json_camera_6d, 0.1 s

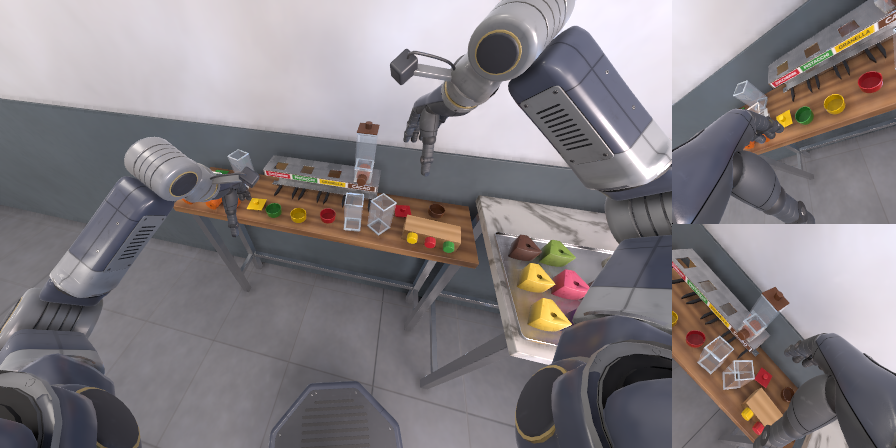R 162 -144 464, 0 66 76, -4 -75 65, 96, tips 15 -12 123, 21 106 124, 4 106 125, -13 107 122, -28 104 102. L -229 -27 558, 0 66 76, 4 75 -65, 96, tips 15 12 123, 21 -106 124, 4 -106 125, -13 -107 122, -28 -104 102. Base. Camera 1420, 0 -66 -75
{"right": {"position": [0.162, -0.144, 0.464], "rotation": [-0.999, 0.031, -0.029, -0.042, -0.755, 0.655], "gripper": 0.096, "thumb": [0.015, -0.012, 0.123], "index": [0.021, 0.106, 0.124], "middle": [0.004, 0.106, 0.125], "ring": [-0.013, 0.107, 0.122], "little": [-0.028, 0.104, 0.102]}, "left": {"position": [-0.229, -0.027, 0.558], "rotation": [0.999, -0.034, 0.028, 0.044, 0.755, -0.655], "gripper": 0.096, "thumb": [0.015, 0.012, 0.123], "index": [0.021, -0.106, 0.124], "middle": [0.004, -0.106, 0.125], "ring": [-0.013, -0.107, 0.122], "little": [-0.028, -0.104, 0.102]}, "base": [0.000, 0.000, 0.000]}

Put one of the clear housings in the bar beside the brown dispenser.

{"right": {"position": [0.159, -0.146, 0.467], "rotation": [-0.999, 0.033, -0.026, -0.042, -0.753, 0.656], "gripper": 0.096, "thumb": [0.015, -0.012, 0.123], "index": [0.021, 0.106, 0.124], "middle": [0.004, 0.106, 0.125], "ring": [-0.013, 0.107, 0.122], "little": [-0.028, 0.104, 0.102]}, "left": {"position": [-0.232, -0.028, 0.561], "rotation": [0.999, -0.036, 0.026, 0.044, 0.753, -0.657], "gripper": 0.096, "thumb": [0.015, 0.012, 0.123], "index": [0.021, -0.106, 0.124], "middle": [0.004, -0.106, 0.125], "ring": [-0.013, -0.107, 0.122], "little": [-0.028, -0.104, 0.102]}, "base": [0.023, 0.023, -0.028]}
